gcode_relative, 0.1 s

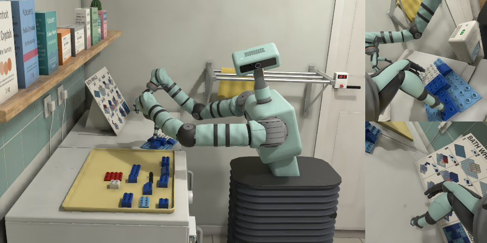R 640 -414 926, -1 0 -100, 86 51 -1, 64, tips 13 1 104, 18 78 105, 3 78 105. L 549 -94 906, -6 -1 -100, 34 94 -3, 61, tips 13 10 103, 13 -89 104, 5 -37 62. Base. Camera 497 1695 1527, -3 -95 -30, -100 2 4

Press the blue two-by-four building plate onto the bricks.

T1 G91 G1 X0.0 Y0.0 Z0.0 A0.0 B0.0 C0.0 S64.3
T2 G91 G1 X1.2 Y0.2 Z0.3 A0.1 B-0.2 C3.2 S51.5
T2 M100 (thumb) 0.1 -5.5 0.5
T2 M100 (index) 0.0 4.6 0.5
